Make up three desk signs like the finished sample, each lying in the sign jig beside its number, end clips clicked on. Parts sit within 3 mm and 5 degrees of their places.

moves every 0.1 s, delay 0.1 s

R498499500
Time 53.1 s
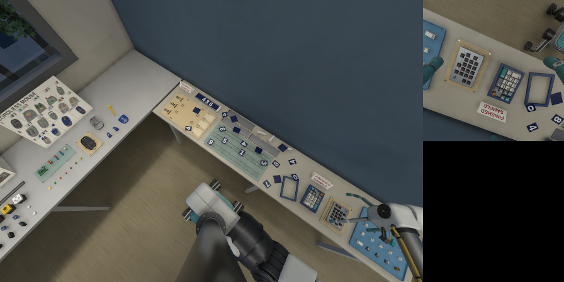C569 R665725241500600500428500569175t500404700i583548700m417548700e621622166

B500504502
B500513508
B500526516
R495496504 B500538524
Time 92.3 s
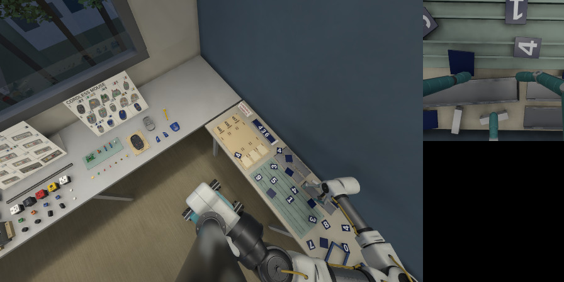C569 R656775272501600500487500599082t500453699i541524699m459524699e638660190

hold
hold
hold
hold
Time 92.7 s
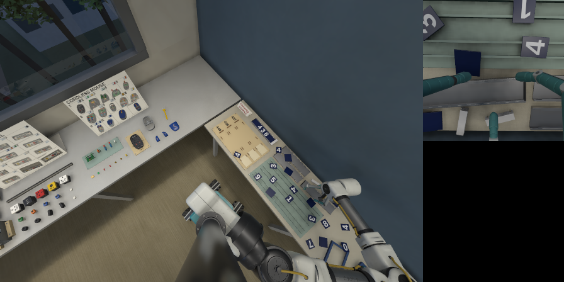C569 R655776272500600501487499599082t500452699i541524699m459524699e636660192

hold
hold
hold
hold
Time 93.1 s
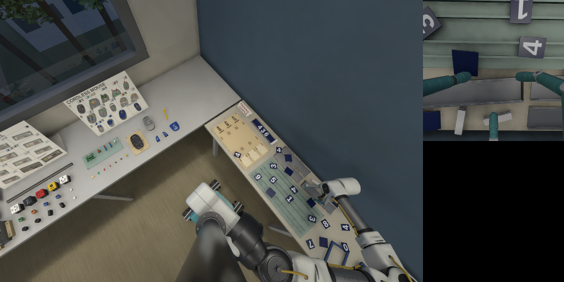C569 R655776272500600500487500599082t500452699i541524699m459524699e636660192

R504499497500509499500
R510499495499519499500
R515500493499530499500
R517501493498537498500
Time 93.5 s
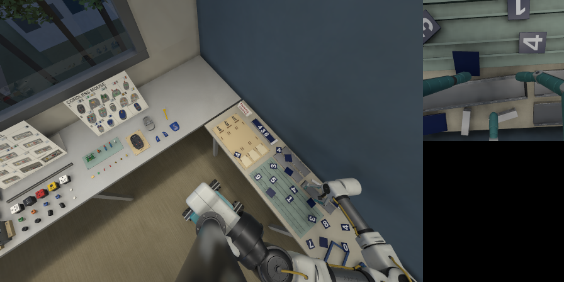C569 R657776271501600500499500600082t500452699i541524699m459524699e636661192

R517502493498541498500
R516502493498543497500e501501505
R516503492499544497500
R516504492499543496500
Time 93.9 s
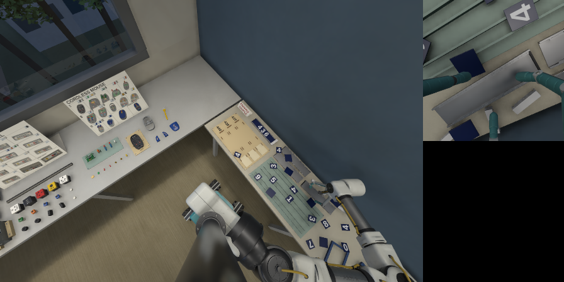C569 R663777269502600497543502590082t500452699i541524699m459524699e636662193

R516504493499537497500
R514505494500529497500
R510503496500518498500
R504501497
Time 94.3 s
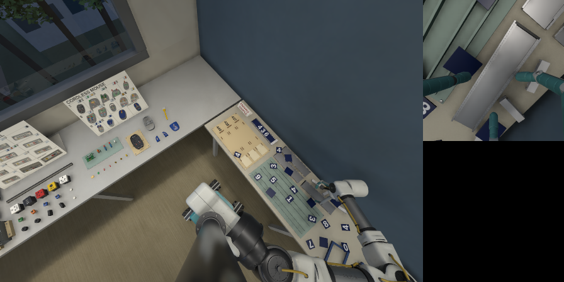C569 R669779267504600495575500567082t500453699i541524699m459524699e636662194

R501499498500504499500
hold
hold
hold
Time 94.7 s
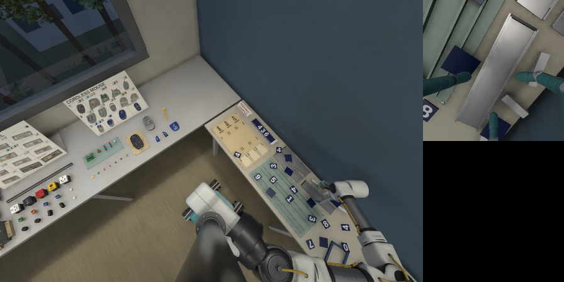C569 R670779266505600495578500562082t500452699i541524699m459524699e636663194

R497499499500490501500
R495500498500480502500
R494500497500468503500
R493501497500460503500e499498496
R494501497501456503500e499497495
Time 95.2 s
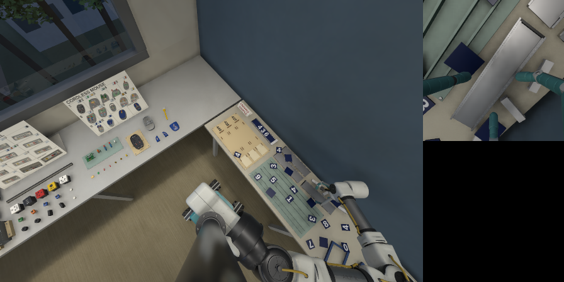C569 R669779266504600496566501575082t500452699i541524699m459524699e636663193

R494501498501454503500e499497495
R494501497501453503500e499498495
R493501497502454502500e500499497
R494501497502460502500e499498495
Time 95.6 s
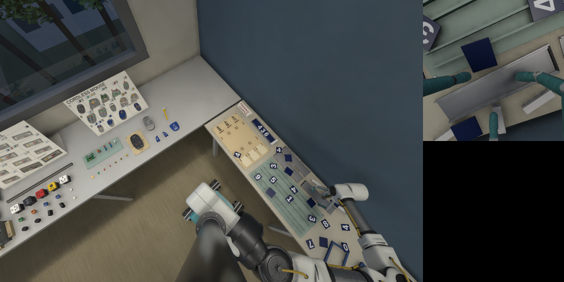C569 R667780265502600498522502597082t500452699i541524699m459524699e636662191

R494502497501469501500
R496501498501480501500
hold
hold
